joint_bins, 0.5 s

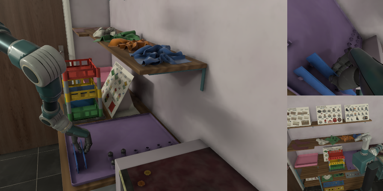R joints 50 70 -121 111 -12 -60 117, 318 -345 57, -3 -17 -98, 96 -26 1, 0, tips 15 38 125, 21 54 126, 4 52 126, -12 50 122, -28 51 109. Torso joints 881. Base. Camera -66 -1144 679, 64 67 -38, 73 -69 1

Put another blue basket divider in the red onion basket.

139 151 134 156 139 125 105 0 129 132 126 128 125 126 128 127 128 128 128 128 128 127 128 128 128 128 128
